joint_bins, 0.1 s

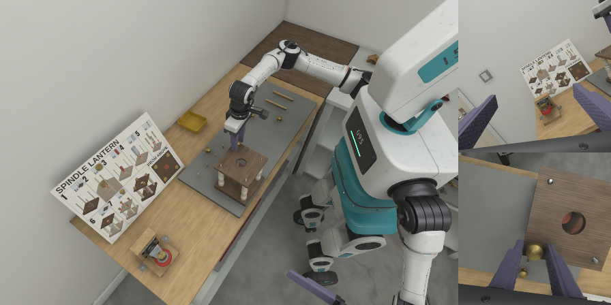R joints 99 27 -89 84 -82 95 -92, 509 -119 201, 0 0 -100, 50 87 0, 38. L joints -10 35 58 116 108 -75 114, 418 418 315, 83 -55 -7, -53 -75 -40, 128. Torso joints 396. Base. Camera 553 500 1012, -1 -58 -82, -100 0 2

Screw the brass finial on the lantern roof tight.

127 128 130 128 127 129 87 75 128 128 128 128 128 128 128 255 128 128 128 128
